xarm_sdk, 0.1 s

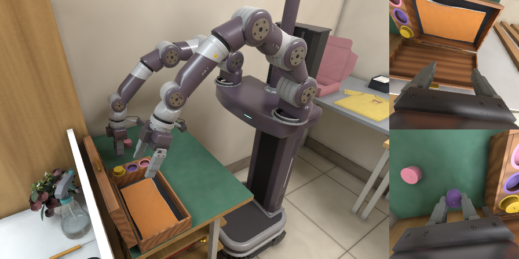R 621 -206 66, 14 0 -99, -1 100 0, 34. L 611 136 239, 47 0 -88, -1 100 -1, 85. Base. Camera 758 668 710, -43 -72 -55, -86 51 1
right.set_servo_cartesian([621.2, -206.1, 66.2, -179.7, 7.9, -179.6])
right.set_gripper_position(311)
left.set_servo_cartesian([611.4, 135.6, 239.2, -179.4, 27.8, -179.3])
left.set_gripper_position(767)
base.move(0.0, 0.0, 0.0)

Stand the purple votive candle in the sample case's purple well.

right.set_servo_cartesian([618.4, -183.9, 106.6, -179.7, 7.6, -179.6])
right.set_gripper_position(222)
left.set_servo_cartesian([611.0, 135.8, 239.3, -179.4, 27.8, -179.3])
base.move(0.0, 0.1, 0.0)
